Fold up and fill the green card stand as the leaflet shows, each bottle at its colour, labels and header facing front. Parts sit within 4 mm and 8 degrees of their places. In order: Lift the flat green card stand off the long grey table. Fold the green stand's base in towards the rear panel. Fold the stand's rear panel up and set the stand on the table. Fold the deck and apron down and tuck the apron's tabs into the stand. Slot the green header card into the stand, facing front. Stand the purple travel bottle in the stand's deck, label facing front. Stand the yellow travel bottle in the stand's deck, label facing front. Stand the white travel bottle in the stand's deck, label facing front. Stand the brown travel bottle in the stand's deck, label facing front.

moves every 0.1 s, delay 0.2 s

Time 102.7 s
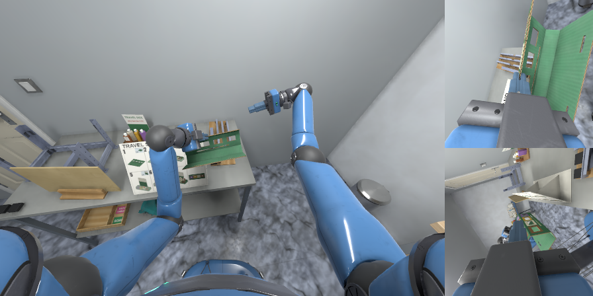C547 R531597398406534493534594494000e572598327 L483608366543561567521565427002e453644291

B507535461
B507532464
B506529467
B505526471
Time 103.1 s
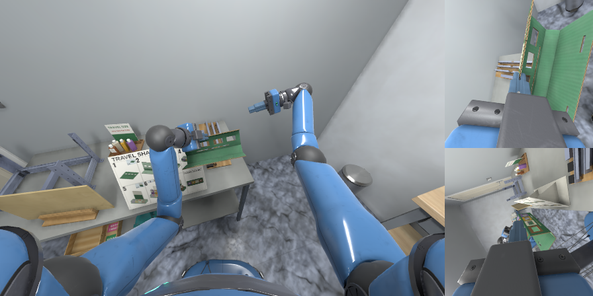C547 R531597398406534493534594494000e572598327 L483608366543561567521565427002e453644291

B504523475
B504519478
B503516482
B502513486
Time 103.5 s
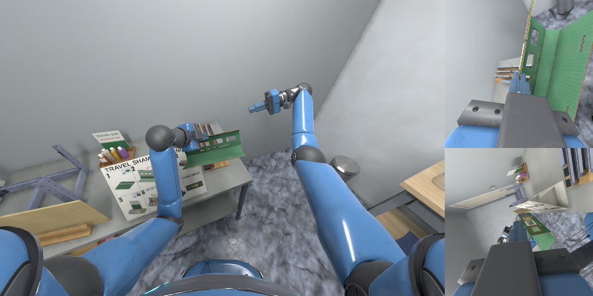C547 R531597398406534493534594494000e572598326 L483608366543561567521565427002e453644291

B502509490
B501505494
hold
hold
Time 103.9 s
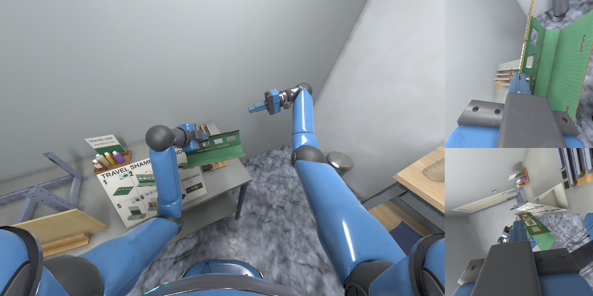C547 R531597398406534493534594494000e572598327 L483608366543561567521565427002e453644291

hold
L510491512503499501500
L519483525507498501500
L526484532512496502500
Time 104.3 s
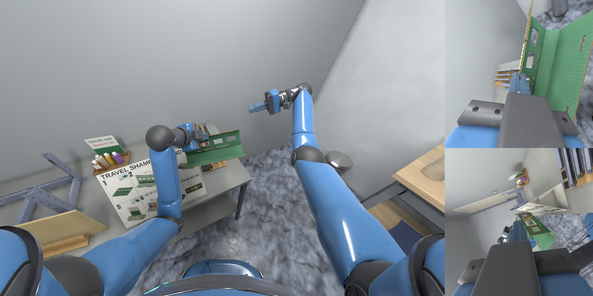C547 R531597398406534493534594494000e571598327 L483608366543561567521565427002e453644292

L530491532517493503500
L531502525521490504500
R500501498501500500500 L529513516523489506500
R500508497505498498500 L524527504521488508500
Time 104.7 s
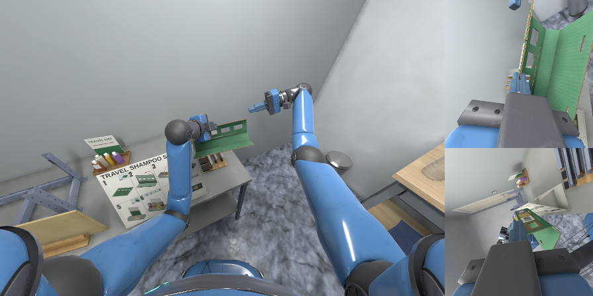C548 R531597398406534493534594494000e572598326 L494603378537550578523577440002e461642293

R499518497510495496500 L518539494518489509500
R498529496515493494500 L514548489515492509500
R498539495519492493500 L510552487511494508500
R498544492523491490500 L506553486507495506500
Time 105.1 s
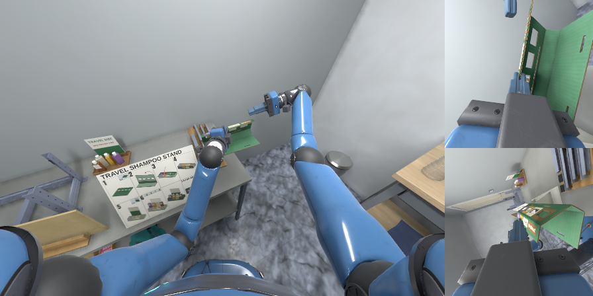C547 R531601398407537492537593502000e571600326 L505614382518526595520593470002e464651274

R498548489525491487500 L504554486505496506500
R498548488525491485500 L501555486504497506500
R498546487524491484500 L499554486503497505500
R498545486524491483500 L498554487502498503500
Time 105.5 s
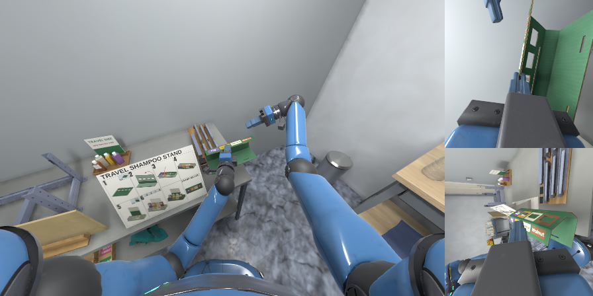C547 R530621394415553496548580537000e568612321 L508638376508515599512598484002e458656258

R499544487523491482500 L497552489502499503500
R500542488522491482500 L497543491
R499540488521491482500 L497533494501499501500
R499535488518493483500 L498525496501499501500
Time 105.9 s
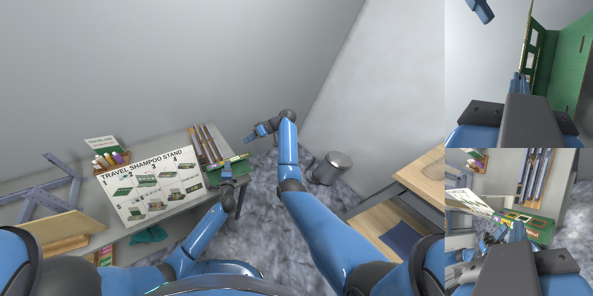C547 R530641389431572508557546568000e562628310 L508662370504511599506599488002e453657252

R499529490515494485500 L500520497502500502500
R500522493511495489500 L502516494507500504500
R500517495507496492500 L504512491512500505500
R500520497504498496500 L504509491513500505500
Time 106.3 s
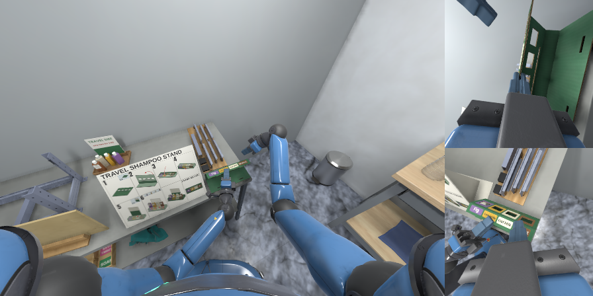C547 R529657384450583524555510583000e557640297 L507674368504509600504599491002e452657251

R500525498 L503507493510500504500
R501527498 L502504496505500502500
R501524498
R501514498
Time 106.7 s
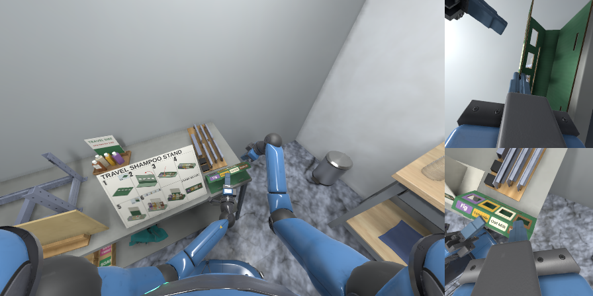C547 R529666382455585528552500585000e555644291 L509678364503491600496600509002e454657252

L500500500
R500500500
hold
hold
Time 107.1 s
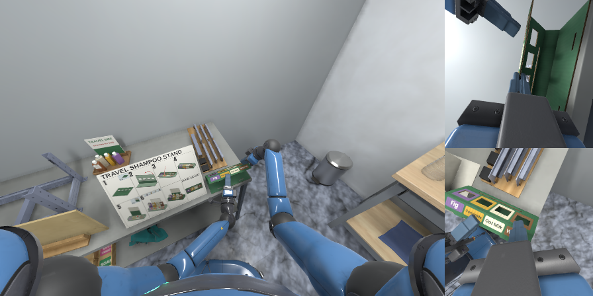C547 R530673382455585528552500585000e556645289 L509679364504490599496599510002e454657252

hold
R499502500
R499506500
R499507500
R499507500 L500500500500500500528
hold
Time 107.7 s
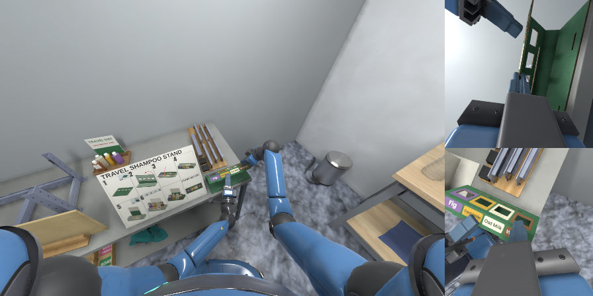C547 R529675382455585528552500585000e555646288 L509679364503490599496599510002e454657252

hold
hold
hold
hold
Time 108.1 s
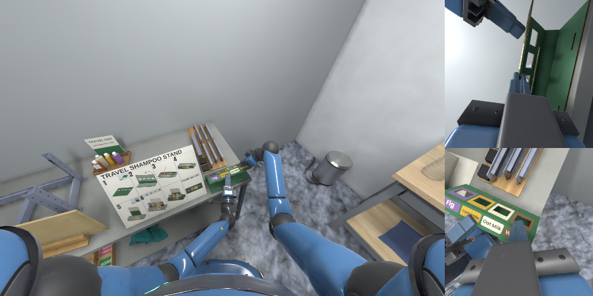C547 R529676382455585528552500585000e555646288 L509679364504490599496599510004e454657252

hold
hold
L500500498500500500504
L501500488
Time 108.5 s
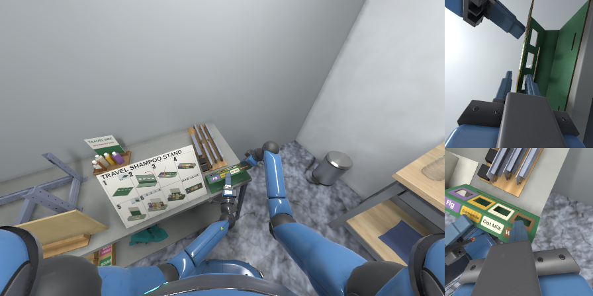C547 R529676382455585528552500585000e555646288 L509679364504490599496599510030e454657252

L502500478499500500500
L503501474
L502500477499500499540
R501502498 L500497489494499498540
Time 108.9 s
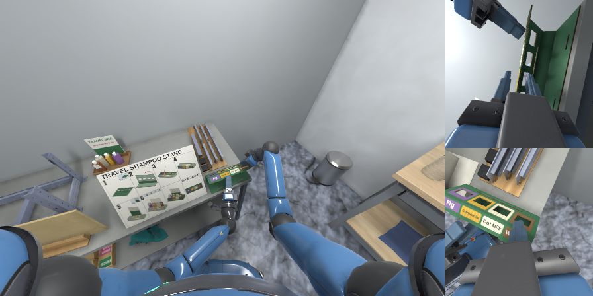C547 R529676382455585528552500585000e555646288 L509679358503491600496600509034e452657249

R502504496 L497494502488497498540
R503505495 L495491509482496496532
R503505495 L494489511477495495500
R502505495 L494490511473494494500
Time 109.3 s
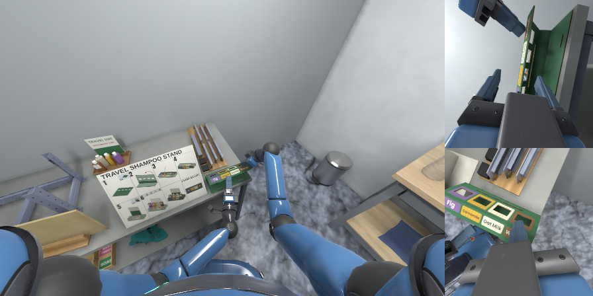C547 R530677380455585528552500585000e556646287 L509677354500504600499600496074e449658246

R502505495 L494492511470494494500
R502505495 L494495511469495494500
R502505496 L495498510468495493500
R502506496 L495501509468494493500
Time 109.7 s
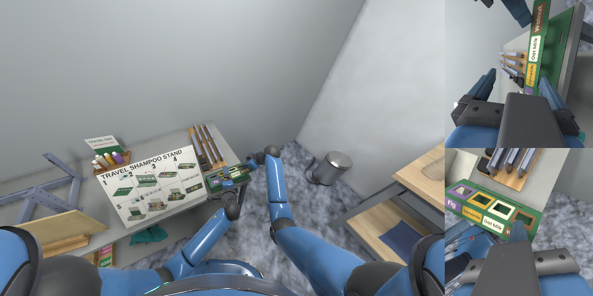C547 R531679378455585528552500585000e556648284 L506673359494539592508592461094e452657250

R502506496 L495504508468494493500
R502506496 L494507507468494493500
R502507496 L494509507468493494500
R501507496 L495511507468493494500
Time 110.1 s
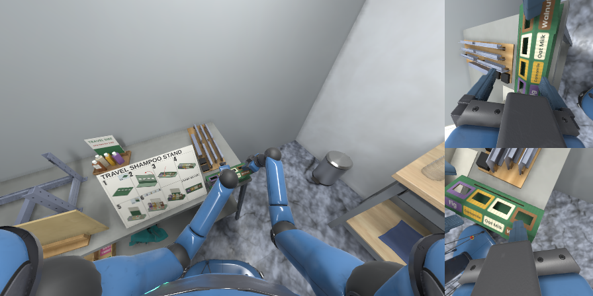C547 R532681376455585528552500585000e556649282 L503674364494582558523557421094e462654266

R501506497 L495512506469494494500
R501506497 L495512505473495494500
R502507496 L496510505477495495500
R502507496 L497507503483496496500
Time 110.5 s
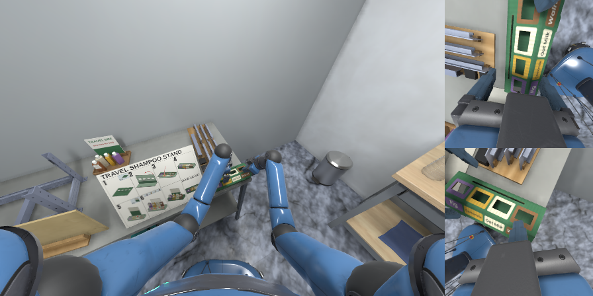C547 R532684374455585528552500585000e556650280 L501679366499599513535513407094e468644287

R501506497 L498504502488497497500
R501503498
R500501499 L500500500499500500500
L500500500500500500500
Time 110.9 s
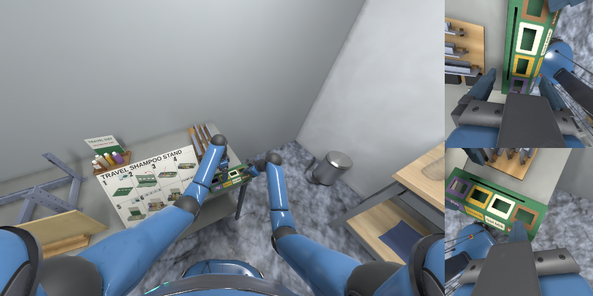C547 R533687373455585528552500585000e556651278 L500682368505599489540488409094e468636300

hold
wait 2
L501510498501500500500
L502520496502499501500
L502522496
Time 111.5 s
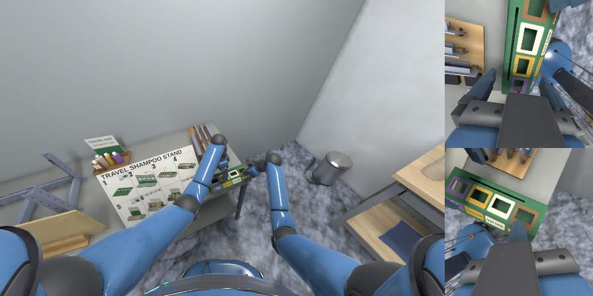C547 R533687373455585528552500585000e556651278 L500682368505599489540488409094e468635300

L502518497
L501517498
L501516498
L500509499
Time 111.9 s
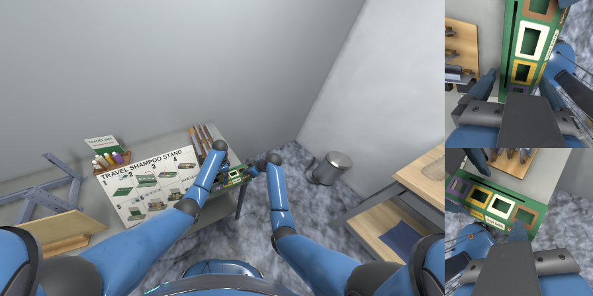C547 R533687373455585528552500585000e556651278 L500690367504599491541490409094e468637298

L500503500
hold
L500500500500500500485
hold
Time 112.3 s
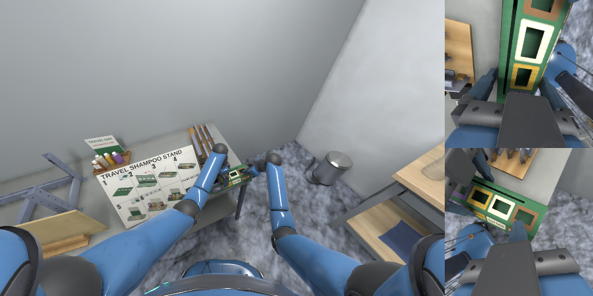C547 R533687373455585528552500585000e556651278 L501695366504599491541490409094e468638297

hold
hold
R500500499 L500500499501500500500
R501502499 L500500499503500501500
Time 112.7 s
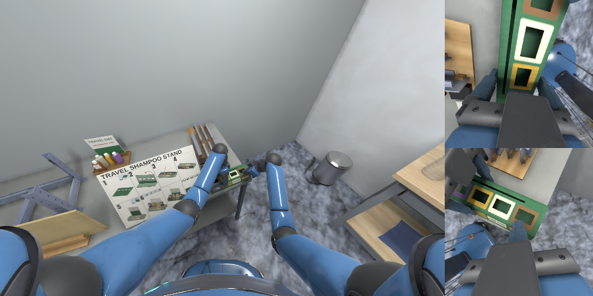C547 R533687373455585528552500585000e556651278 L501695366504599491541490409082e468638297

R501504499 L500501499504500502500
R501504498500499500500 L501502499504500502500
R501504498 L500502499504500502500
L500502500
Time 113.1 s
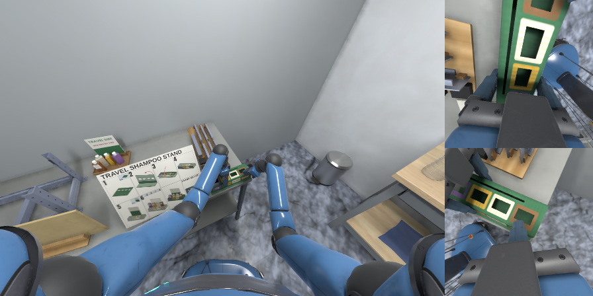C547 R533688373455585528552500585000e557651278 L501695366503600494541493409081e468639296

R500503500
L500502500500500500490
L500502500501500500490
L500502500501500501490
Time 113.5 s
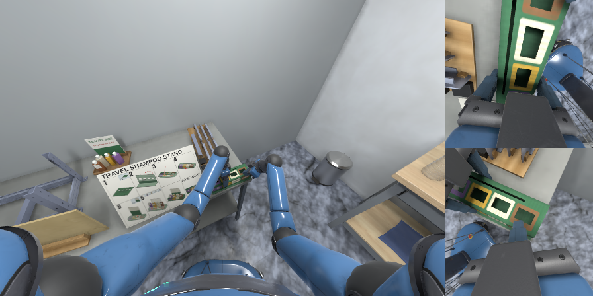C547 R534689373454584528552500586000e557651278 L501695366501600497541497409081e469640295

hold
R501503500
R501505500 L500503500
R501507500 L500504500501500501500
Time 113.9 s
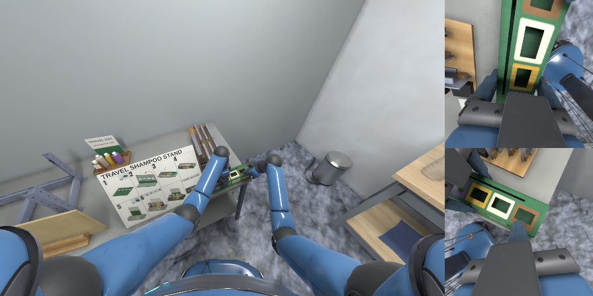C547 R534689373454584528552500586000e557651278 L501695366501600498541497409081e468640294

R501509500 L500505500502500502500
R501511500 L500506501
R501512500 L500507501502500502500
hold
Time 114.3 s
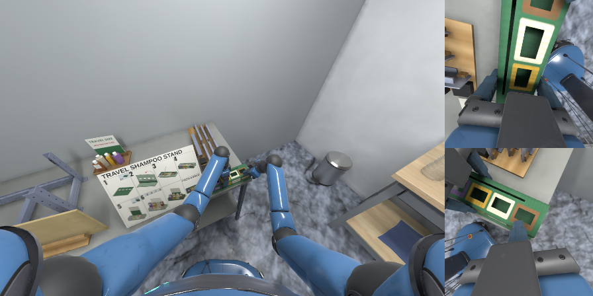C547 R534689373454584528551499586000e557651278 L501695367501600499541498409081e469640295

hold
R500508500 L500505501
R500505501 L500503501
R500502501 L500501501
R500499501499501499500 L500499501
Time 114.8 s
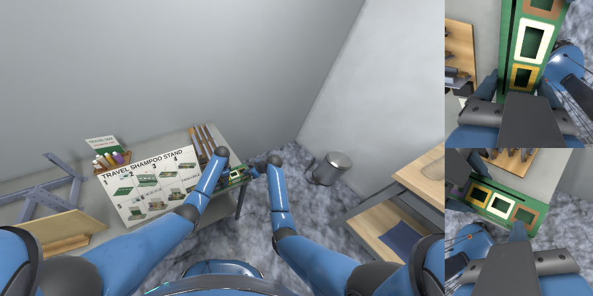C547 R534689373454584529552499586000e557651278 L501695367501600499541498409081e469640295

hold
R499500501 L500500500501501501490
L500499499500501500490
L500499499500501500490
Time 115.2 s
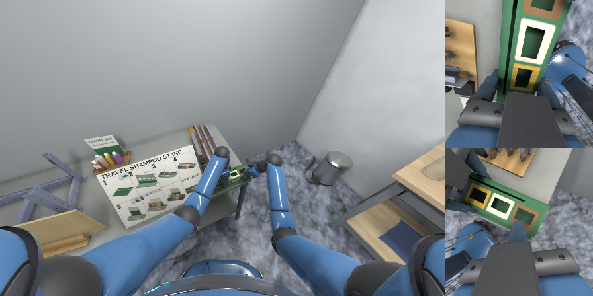C547 R534688372455585528552500585000e557651277 L501695366500600500541500409078e468641293

hold
hold
hold
hold
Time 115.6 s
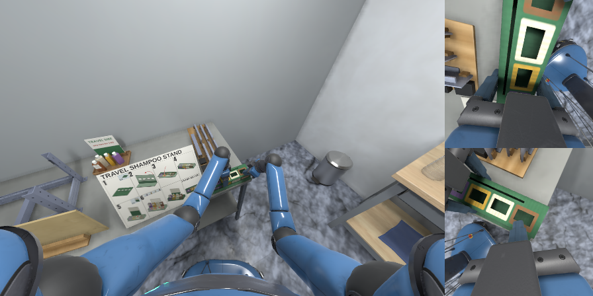C547 R533688372455585528552500585000e556651277 L501695366500600500540500408078e468641293

R500499500 L500500500500500500516
R500497499 L500499499
R500496499 L500496499
R500494499 L500492500
R500488500 L500485500
R501482500 L500478500
